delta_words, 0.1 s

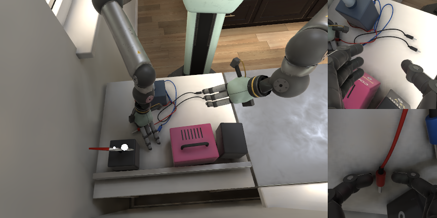R -146 708 278, -20 96 -21, 62 -4 -78, 25, tips 0 -23 129, 23 102 130, 0 21 131, -23 103 129. L 156 515 333, -52 77 38, 80 29 52, 60, tips 0 40 145, 23 -38 146, 0 -38 147, -23 -38 147. Base. Camera 1470, -5 88 47, 100 6 0

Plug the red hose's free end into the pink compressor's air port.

R right 0 tipaway 0 close 7t500504500i500501499m500496500r500500500 L right 0t500500500i500500500m500500500r500499500 B500500500
